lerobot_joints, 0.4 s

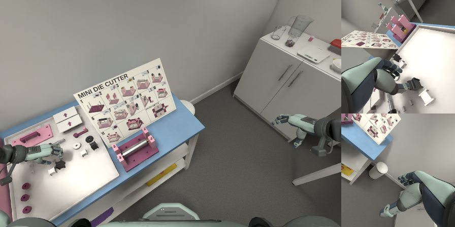R joints 139 105 58 119 71 1 -94, 389 -411 240, 2 -1 -100, 94 34 1, 81, tips 13 -10 103, 18 89 104, 4 90 105, -10 90 102. L joints 130 66 -23 84 -23 -39 -107, 354 491 83, 0 0 -100, -58 81 0, 31, tips 12 -17 105, 18 -61 106, 4 -61 106, -10 -62 102. Torso joints 840. Base. Head 0 55. Camera 125 0 742, 58 0 -82, -1 -100 0
{"right_j1.pos": 138.9, "right_j2.pos": 105.2, "right_j3.pos": 57.8, "right_j4.pos": 119.1, "right_j5.pos": 71.3, "right_j6.pos": 1.4, "right_j7.pos": -93.7, "right_grip.pos": 100, "right_thumb_x.pos": 13.0, "right_thumb_y.pos": -10.2, "right_thumb_z.pos": 103.0, "right_index_x.pos": 17.8, "right_index_y.pos": 89.3, "right_index_z.pos": 104.1, "right_middle_x.pos": 3.7, "right_middle_y.pos": 89.6, "right_middle_z.pos": 105.2, "right_ring_x.pos": -10.2, "right_ring_y.pos": 89.8, "right_ring_z.pos": 102.3, "left_j1.pos": 130.3, "left_j2.pos": 66.1, "left_j3.pos": -23.0, "left_j4.pos": 83.8, "left_j5.pos": -22.8, "left_j6.pos": -38.9, "left_j7.pos": -107.5, "left_grip.pos": 39, "left_thumb_x.pos": 12.2, "left_thumb_y.pos": -17.4, "left_thumb_z.pos": 104.6, "left_index_x.pos": 18.1, "left_index_y.pos": -61.0, "left_index_z.pos": 105.9, "left_middle_x.pos": 3.9, "left_middle_y.pos": -61.1, "left_middle_z.pos": 105.7, "left_ring_x.pos": -10.4, "left_ring_y.pos": -62.2, "left_ring_z.pos": 102.2, "t1.pos": 839.7, "forward.pos": 0.0, "left.pos": 0.0, "turn_left.pos": 0.0, "pan.pos": -0.4, "tilt.pos": 54.7}

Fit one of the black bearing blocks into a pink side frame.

{"right_j1.pos": 138.9, "right_j2.pos": 105.2, "right_j3.pos": 57.8, "right_j4.pos": 119.1, "right_j5.pos": 71.3, "right_j6.pos": 1.4, "right_j7.pos": -93.7, "right_grip.pos": 100, "right_thumb_x.pos": 13.0, "right_thumb_y.pos": -10.3, "right_thumb_z.pos": 102.9, "right_index_x.pos": 17.8, "right_index_y.pos": 88.7, "right_index_z.pos": 104.1, "right_middle_x.pos": 3.8, "right_middle_y.pos": 90.1, "right_middle_z.pos": 104.5, "right_ring_x.pos": -10.1, "right_ring_y.pos": 89.7, "right_ring_z.pos": 102.3, "left_j1.pos": 128.3, "left_j2.pos": 66.5, "left_j3.pos": -21.5, "left_j4.pos": 81.9, "left_j5.pos": -22.9, "left_j6.pos": -40.2, "left_j7.pos": -108.3, "left_grip.pos": 39, "left_thumb_x.pos": 12.2, "left_thumb_y.pos": -17.9, "left_thumb_z.pos": 104.6, "left_index_x.pos": 18.0, "left_index_y.pos": -60.5, "left_index_z.pos": 105.9, "left_middle_x.pos": 3.9, "left_middle_y.pos": -61.3, "left_middle_z.pos": 105.7, "left_ring_x.pos": -10.4, "left_ring_y.pos": -62.3, "left_ring_z.pos": 102.2, "t1.pos": 839.7, "forward.pos": 0.0, "left.pos": 0.0, "turn_left.pos": 0.0, "pan.pos": -0.4, "tilt.pos": 54.7}
